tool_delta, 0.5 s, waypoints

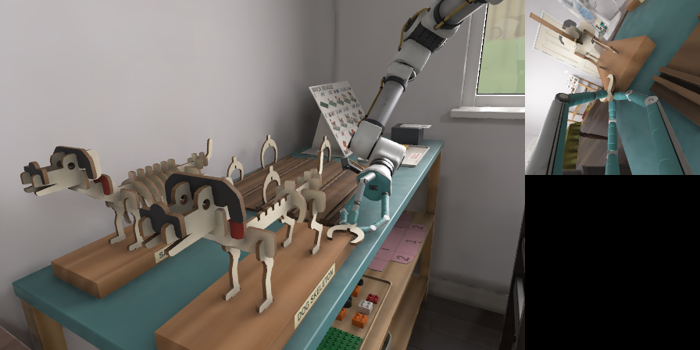R 167 313 640, -50 27 -82, 14 96 24, 8, tips 0 -18 200, 6 4 200, -6 4 200. Base. Camera 342, -1 29 96, 100 5 0

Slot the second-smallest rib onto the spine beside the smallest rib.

R500494498500500500499t500501500i499500500m501500500 B500500500
